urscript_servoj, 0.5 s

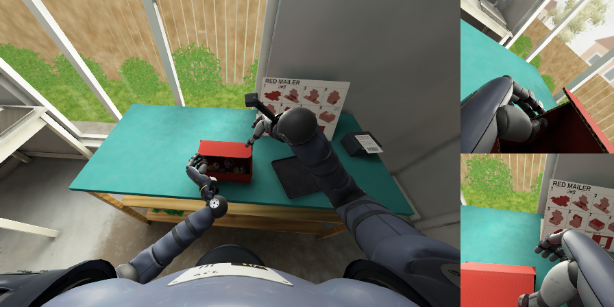R joints 40 22 -37 132 21 -109 81, 489 -74 1074, 18 42 -89, 93 -37 1, 71, tips 15 4 125, 21 90 126, 4 90 125, -13 90 122, -27 91 108. L joints 2 13 -49 106 -76 -80 166, 500 118 940, 98 -15 -10, -15 -99 -4, 0, tips 16 -40 124, 22 -54 125, 4 -55 125, -13 -52 122, -27 -52 109. Torso joints 745. Base. Head 0 53. Camera 124 0 1449, 61 0 -80, 0 -100 0
servoj([0.6989, 0.3858, -0.6384, 2.3041, 0.3612, -1.8938, 1.4211]) # right
rq_move(67) # right
set_thumb([0.015, 0.004, 0.125]) # right
set_index([0.021, 0.090, 0.126]) # right
set_middle([0.004, 0.090, 0.125]) # right
set_ring([-0.013, 0.090, 0.122]) # right
set_little([-0.027, 0.091, 0.108]) # right
servoj([0.0275, 0.2182, -0.8538, 1.8523, -1.3186, -1.3947, 2.9035]) # left
rq_move(255) # left
set_thumb([0.016, -0.040, 0.124]) # left
set_index([0.022, -0.054, 0.125]) # left
set_middle([0.004, -0.055, 0.125]) # left
set_ring([-0.013, -0.052, 0.122]) # left
set_little([-0.027, -0.052, 0.109]) # left
set_torso([0.745])
set_base([0.000, 0.000, 0.0000])
set_head([0.0000, 0.9208])

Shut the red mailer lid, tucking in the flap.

servoj([1.1405, 0.1981, -0.9916, 1.7998, 0.7729, -1.9289, 1.3964]) # right
rq_move(66) # right
set_ring([-0.013, 0.091, 0.122]) # right
servoj([0.0280, 0.2184, -0.8530, 1.8512, -1.3156, -1.3934, 2.9036]) # left
set_thumb([0.015, -0.048, 0.121]) # left
set_index([0.021, -0.050, 0.123]) # left
set_middle([0.004, -0.053, 0.124]) # left
set_ring([-0.012, -0.048, 0.121]) # left
set_base([0.000, 0.000, 0.0001])
